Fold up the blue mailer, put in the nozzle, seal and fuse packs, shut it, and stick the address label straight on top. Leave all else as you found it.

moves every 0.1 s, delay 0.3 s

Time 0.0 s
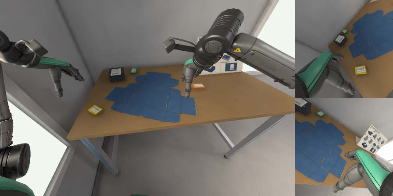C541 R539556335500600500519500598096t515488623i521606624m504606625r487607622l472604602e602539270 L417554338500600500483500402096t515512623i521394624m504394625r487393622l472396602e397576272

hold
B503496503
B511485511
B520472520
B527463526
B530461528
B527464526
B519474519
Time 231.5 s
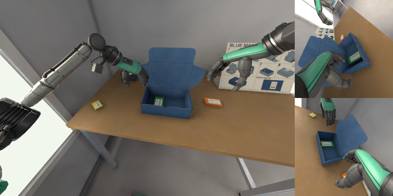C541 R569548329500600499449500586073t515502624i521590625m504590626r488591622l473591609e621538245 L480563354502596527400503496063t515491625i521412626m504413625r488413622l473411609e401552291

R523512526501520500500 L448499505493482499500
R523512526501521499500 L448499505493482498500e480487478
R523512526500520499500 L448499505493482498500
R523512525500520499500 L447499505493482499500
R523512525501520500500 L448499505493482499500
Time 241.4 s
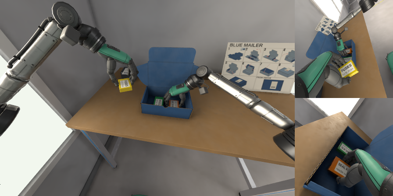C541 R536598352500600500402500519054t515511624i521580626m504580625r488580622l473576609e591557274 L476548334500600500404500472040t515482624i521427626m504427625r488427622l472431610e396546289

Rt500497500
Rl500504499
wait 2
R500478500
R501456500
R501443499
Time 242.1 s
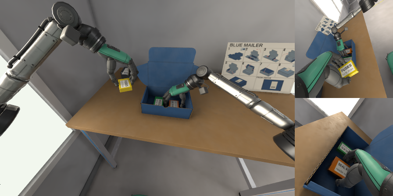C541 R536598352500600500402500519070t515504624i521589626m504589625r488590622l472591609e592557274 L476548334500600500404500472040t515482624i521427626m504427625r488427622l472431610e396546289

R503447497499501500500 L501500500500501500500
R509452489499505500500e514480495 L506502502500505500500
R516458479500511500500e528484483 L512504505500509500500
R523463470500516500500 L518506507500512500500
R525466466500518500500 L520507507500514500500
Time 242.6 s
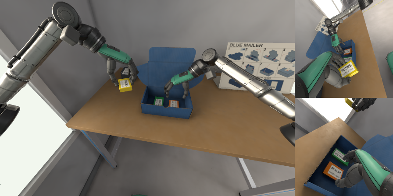C541 R537579352500600500402500519070t515504624i521589626m504589625r488590622l472592608e592550276 L476548334500600500404500473040t515482624i521427626m504427625r488427622l472431610e396546289

R526467465499518500500 L520508507500514500500
R525467465499518500500 L520508508500514500500
R525466465499519500500 L520508509500514500500
R525467466499519500500 L520508509501515500500
R524471469499517500500 L521511510501513500500
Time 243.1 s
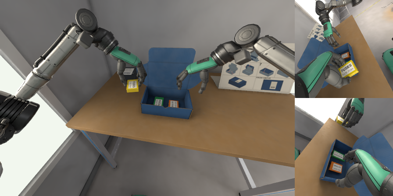C541 R547560337500600501410500544070t515504624i521589626m504589625r488590622l472592608e609544263 L484551338500600500400500493040t515482624i521427626m504427625r488427622l472431610e405548295

R519476474499513500500 L523515512501510500500
R511486484499508500500 L526524517500506499500
L528533521
L530538524e526507507
R500499501e501497499 L530538524
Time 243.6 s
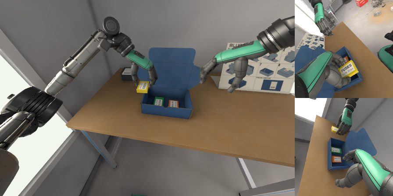C541 R559545321500600501428499569070t515504624i521589626m504589625r488590622l472592608e620538247 L495557343499600500401499517040t515482624i521427626m504427625r488427622l472431610e418549302

L526537520
L520538515t502480496
L511539508
R499500500 L503538503
L499531501
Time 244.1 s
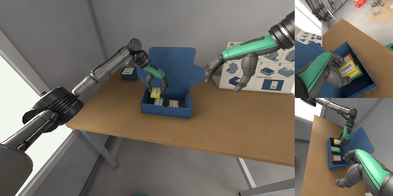C541 R560543319500600500430500571070t515504624i521589626m504589625r488590622l472592608e621536245 L510575354500600499402500519040t515482624i521427626m504427625r488427622l472431610e432552305

L499522500
L500511499
hold
L500499500
hold
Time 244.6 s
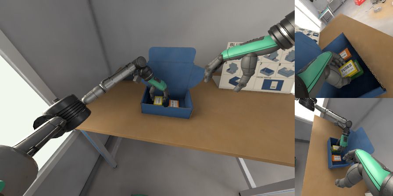C541 R560543319500600500430500571070t515504624i521589626m504589625r488590622l472592608e621536245 L513592356500600500402500519040t516482624i521427626m504427625r488427622l472431610e435559303

Lt500484497i499509498m500505498
Lt500495499i500503499m500502499r500501500
Lt500501500i500499500m500499500r500499500l500499500
Lt500501500i500499500m500499500r500498500l500498500
Lt500501500i500498500m500498500r500497500l500497500
Lt500502500i500498500m500497500r500497500l500497500
Lt500505500i500494500m500494500r500493500l500493500
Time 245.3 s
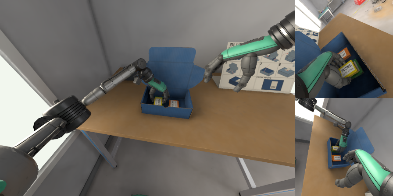C541 R560543319500600500430500571070t515504624i521589626m504589625r488590622l472592608e621536245 L512593356500600500402500519042t516483624i521426625m504427625r488427622l472431610e435560303

Lt499508500i500491500m500491500r500490500l500486500
Lt499505500r500492500l500488500
hold
Ll500497499
hold
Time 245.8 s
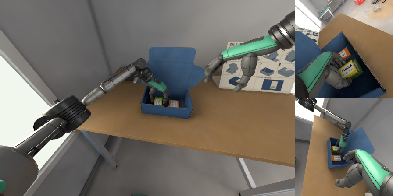C541 R560543319500600500430500571070t515504624i521589626m504589625r488590622l472592608e621536245 L513593356500600500402500519053t516488624i521420626m504420625r488419622l472422610e435559303

hold
Ll500499500
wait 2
L500479499
L500458499e500480506
L500445499
L499448498t500503500i500497500m500497500r500497500l500497500
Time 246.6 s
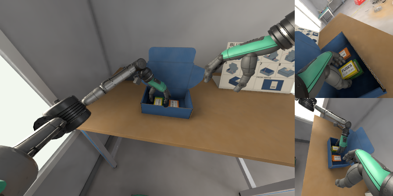C541 R560543319500600500430500571070t515504624i521589626m504589625r488590622l472592608e621536245 L512593356500600500402500519060t515491624i521416625m504416625r488415622l472413609e435559303

L490454493500495500500t500505500i500495500m500495500r500495500l500495499
L479461488500490501500
L468468482500485501500
L464472478499483500500
L462474477499482500500
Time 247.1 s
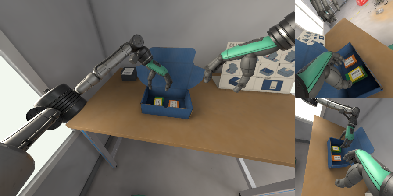C541 R560543319500600500430500571070t515504624i521589626m504589625r488590622l472592608e620536245 L510568354500600501401500514067t515494624i521412625m504413625r488412622l472409609e433550306

L462474477499481500500e456492482
L462474478499481500500
L461474478499481500500
L462475477499482501500
L464476479499483501500
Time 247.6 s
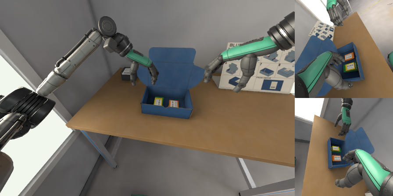C541 R560543319500600500430500571070t515504624i521589626m504589625r488590622l472592608e621536245 L492554343500600501401500483069t515496624i521411625m504411625r488410622l473411609e412548299

L477484486499489500500
L491493495
hold
hold
hold
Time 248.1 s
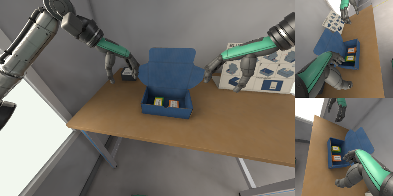C541 R560543319500600500430500571070t515504624i521589626m504589625r488590622l472592608e621536245 L476543334500600500409501458070t515496624i521411625m504411625r488410622l473411609e396543289

hold
R500496499e498503503 L500496499501500500500
R500488499501500500500e495505506 L500489499e506498502
R500480499e491502508 L500479499e511496503
R500475499e489496508 L500475499e513491502
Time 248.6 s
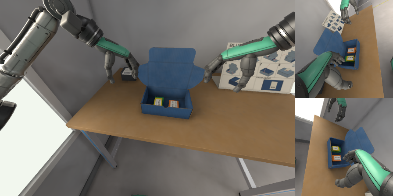C541 R560543319500600500430500571070t515504624i521589626m504589625r488590622l472592608e621536245 L476543334500600500409500458070t515496624i521411625m504411625r488410622l473411609e396543289

R500475499e488493507 L500475499e511486500
R500481500e489493505 L500481500e509487498
R500490501499500500500e490498505 L500489501e508493499
R500498502e493504505 L500498502e506501500
hold
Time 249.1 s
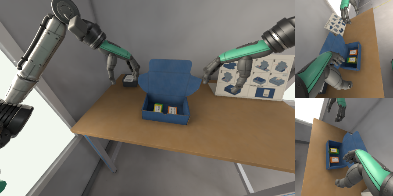C538 R561543323500600501429499571070t515504624i521589626m504589625r488590622l472592608e617547253 L477543338500600500409501458070t515496624i521411625m504411625r488410622l473411609e401550294

hold
hold
hold
R498509504502496499500t500505500i500496500m500495500r500495500l500495501 L510496505503493498500t500495500i500505500m500505500r500505500l499503500
R496520510504493498500t500511500i500490500m500489500r500489500l500490501 L521493511506486495500t500489500i500510500m500511500r500510500l499509500
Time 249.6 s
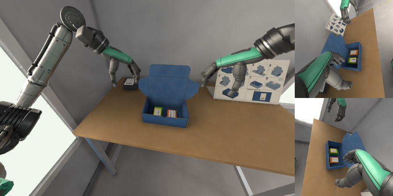C538 R561545325500600500430500571070t515504624i521589626m504589625r488590622l472592608e614550255 L477545340500600500409500458070t515496624i521411625m504411625r488410622l473411609e404553295

R495526514505491498500t500512500i500489500m500488500r500488500l500488500 L527492515508483494500t500488500i500512500m500512500r500511500l499509500
R495525514506490498500t500511500i500489500m500488500r500488500l500489500 L527491516508483494500t500489500i500512500m500512500r500512500
R495525513506490497500t500510500i500488500m500488500r500488500l500489500 L527491515508483494500t500491500i500505500m500505500r500505500l500506499
R495525513506491497500t500509500i500495500m500494500r500495500l500495500 L527491514509483493500t500497500i500505500m500505500r500505500l500503500
R495525513506491498500t500503500i500494500m500495500r500495500l500496500 L527492514509483493500t500497500r500503500l500504500
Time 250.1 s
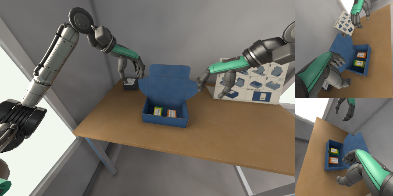C538 R560553329502600505423498564050t515514624i521579626m504578626r488579622l473580609e614554256 L485543345505599509419509442049t515486625i521421626m504422625r488420622l473421610e407552297

R495526513506491498500t500503500l500498500 L527492515509483493500m500502500
R495526513505491498500 L527492515508483494500t500491498i500506499m500503499
R495525514505491497500t501509498i500495499m500497499 L527492515508483494500t500499500i500501500m501500500
R496525514506491497500t500502500i500499500m500499500 L527492515509483494500i500499500
R495524513506490498500m500501500 L526492515509483493500
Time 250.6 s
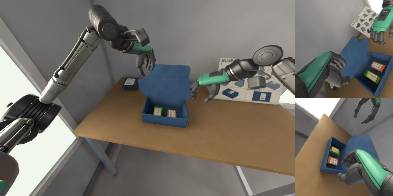C537 R557566337505599516413496549031t515523625i521569626m504569626r488569622l473571609e612560256 L499539354511596525441527424036t515479625i521428626m504428625r488427622l472426609e415552302

R496525513506491498500m500501500 L526492515509483493500m500499500
R495526513506491498500 L527493516508483494500
R496529514505492498500 L525495522507485495500
R498532514503494498500 L522499529505489496500t500498500i500503500m500503500r500502500l500502500
R500537515502497499500 L516504538503494498500t500495499m500501500
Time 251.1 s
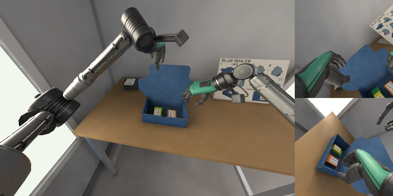C538 R555579345506596526406496534027t515525624i521568626m504568625r488569622l473571609e608565257 L513534362512590542470544415035t515478624i521428625m504428625r488428622l472426609e429550307

R502540515 L511510542t500498500i500502500m500502500r500502500e514496502
R501537510 L505519530t500495499i500502500
R500531503 L502528513t500501500i500501500
R500527499 L500533503i500501500
R500525498 L499530500i500499500
